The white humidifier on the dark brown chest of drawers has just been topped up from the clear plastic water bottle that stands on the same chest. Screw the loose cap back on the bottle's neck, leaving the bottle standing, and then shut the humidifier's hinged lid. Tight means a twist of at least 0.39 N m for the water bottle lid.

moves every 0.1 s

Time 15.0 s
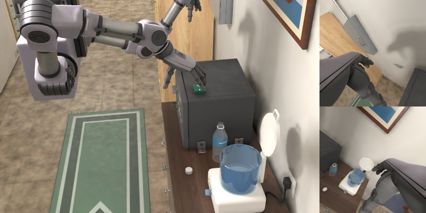C535 R510671522500600500600500507096t515488623i526605624m505606625r484606622l460602603e418597486 L533684703512599504459509409096t515512623i526395624m505394625r484394622l460398603e473704662

hold
B498499495
B491497483
B482495467
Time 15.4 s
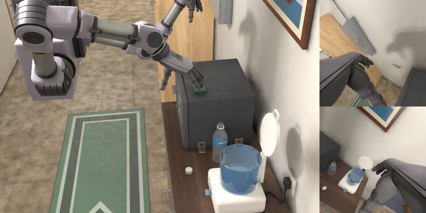C535 R506671518500600500600500503096t515488623i526605624m505606625r484606622l460602603e415597485 L534684698512599504457509410096t515512623i526395624m505394625r484394622l460398603e473704660

B474494452
B467492440
B463491432
B461491428
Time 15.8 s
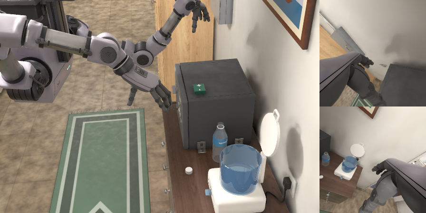C535 R482671497500600500599500488096t515488623i526605624m505606625r484606622l460602603e385597478 L538684671512599502443508418096t515512623i526395624m505394625r484394622l460398603e471704642

B462491430
B465492435
B470493445
B478495460
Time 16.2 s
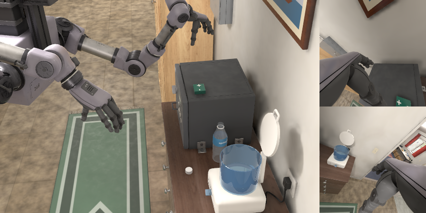C535 R446672476500600500595500468096t515488623i526605624m505606625r484606622l460602603e349597477 L536685635512599500428509431096t515512623i526395624m505394625r484394622l460398603e465704621

B487496475
hold
hold
hold
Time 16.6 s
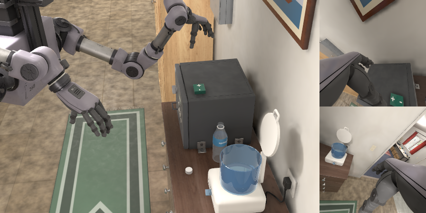C535 R441671474500600500594500465096t515488623i526605624m505606625r484606622l460602603e341597478 L535684630512599499426509433096t515512623i526395624m505394625r484394622l460398603e463704617

hold
hold
hold
R500502500 L500502500
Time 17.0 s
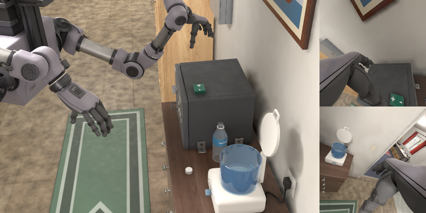C535 R441672474500600500594500465096t515488623i526605624m505606625r484606622l460602603e341597478 L535685630512599499426509433096t515512623i526395624m505394625r484394622l460398603e464704617

R500508500e500508500 L500508500e500508500
R500515500e500516500 L500515500e500515500
R500521500e500521500 L500521500e500521500
R500525500e501522499 L500525500e499525501
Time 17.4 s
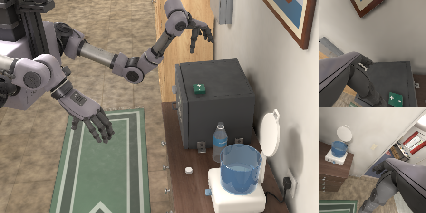C535 R441679474500600500594500465096t515488623i526605624m505606625r484606622l460602603e342602478 L535692630512599499426509433096t515512623i526395624m505394625r484394622l460398603e463710617

R500526500e501523499 L500527500e498526501
R500525500e501523499 L500525500e499524500
R500522500e500521500 L500521500e500521500
R500522500e500521500 L500521500e500521500
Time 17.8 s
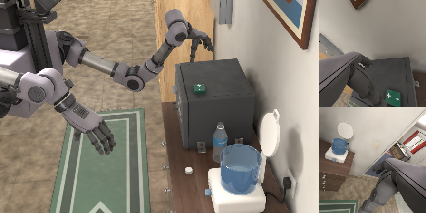C535 R441689474500600500594500465096t515488623i526605624m505606625r484606622l460602603e342612478 L535702630512599499426509433096t515512623i526395624m505394625r484394622l460398603e463720617

R500520500e499521500 L500520500e500520500
R500520500e499521500 L500520500e501520500
R500520500e499521500 L500520500e500520500
R500521500e500521500 L500521500e500521500
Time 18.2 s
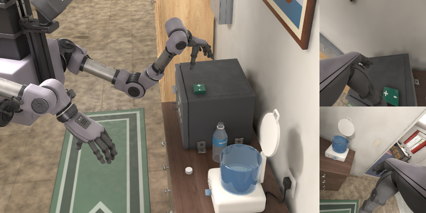C535 R441698474500600500594500465096t515488623i526605624m505606625r484606622l460602603e342621478 L535711630512599499426509433096t515512623i526395624m505394625r484394622l460398603e463729617

R500520500e500521500 L500520500e500520500
R500520500e499521500 L500519500e500520500
R500517500e498521501 L500517500e501518499
R500511500e498516502 L500512500e502513499
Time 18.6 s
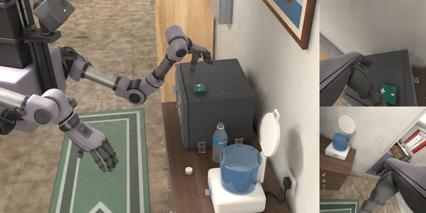C535 R441706474500600500594500465096t515488623i526605624m505606625r484606622l460602603e342630478 L535719630512599499426509433096t515512623i526395624m505394625r484394622l460398603e463737617

R500504500
hold
hold
hold
